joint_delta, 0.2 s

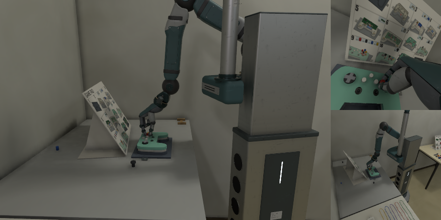R joints -70 48 127 -28 22, 184 431 837, -23 4 -97, 60 79 -11, 2, tips 15 34 125, 16 58 125, 6 46 62. Torso joints 717. Base. Camera -815 529 1178, 96 -17 -23, -18 -98 -1

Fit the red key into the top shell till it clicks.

R500502499499500504t500497500i499504500m500500500 B500500500
